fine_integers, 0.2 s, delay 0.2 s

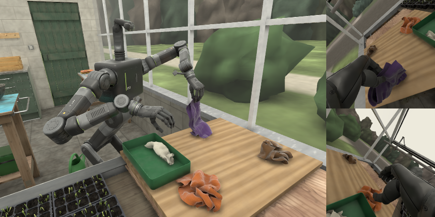R 451 -299 994, 56 8 -82, 82 9 57, 50, tips 15 14 124, 21 79 125, 4 79 126, -12 80 122, -27 81 109. L 462 103 991, 0 -1 -100, -87 49 -1, 0, tips 15 -38 125, 22 -52 126, 3 -50 126, -13 -47 122, -28 -49 110. Base. Camera 779 -998 1379, -41 84 -36, 90 43 -4
45065,-29896,99376,17796,19985,6352,5007,1488,1416,12428,2118,7918,12528,352,7928,12568,-1225,8009,12199,-2719,8129,10906,46224,10284,99083,-15892,27097,-96,0,1534,-3817,12549,2219,-5181,12595,287,-5026,12640,-1260,-4681,12201,-2800,-4919,10956,0,0,0

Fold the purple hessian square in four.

45064,-29892,99378,17797,19982,6347,5018,1500,1390,12419,2115,7924,12525,356,7933,12564,-1222,8027,12202,-2713,8147,10903,43356,12090,96414,-15774,26892,-715,0,1595,-5403,12003,2061,-4232,12227,392,-4432,12340,-1256,-4757,12191,-2792,-4916,10956,-3,15,-4
